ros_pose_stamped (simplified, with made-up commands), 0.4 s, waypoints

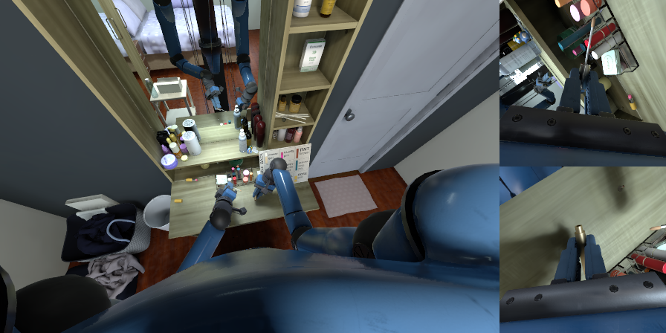R 428 -111 70, -17 45 -88, 38 85 37, 13. L 462 21 157, 82 -18 -54, -28 69 -66, 13. Base. Camera 98 -13 893, 52 -10 -85, -19 -98 0
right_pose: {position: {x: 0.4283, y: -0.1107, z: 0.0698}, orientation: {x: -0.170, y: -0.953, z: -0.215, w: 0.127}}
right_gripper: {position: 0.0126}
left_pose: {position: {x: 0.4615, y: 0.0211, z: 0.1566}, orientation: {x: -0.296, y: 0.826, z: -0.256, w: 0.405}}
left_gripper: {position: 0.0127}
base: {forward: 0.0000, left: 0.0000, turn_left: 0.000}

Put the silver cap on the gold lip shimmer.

right_pose: {position: {x: 0.4333, y: -0.0937, z: 0.0761}, orientation: {x: -0.395, y: -0.860, z: -0.229, w: 0.227}}
right_gripper: {position: 0.0000}
left_pose: {position: {x: 0.4613, y: 0.0211, z: 0.1567}, orientation: {x: -0.296, y: 0.826, z: -0.256, w: 0.405}}
left_gripper: {position: 0.0000}
base: {forward: -0.0001, left: -0.0001, turn_left: 0.000}
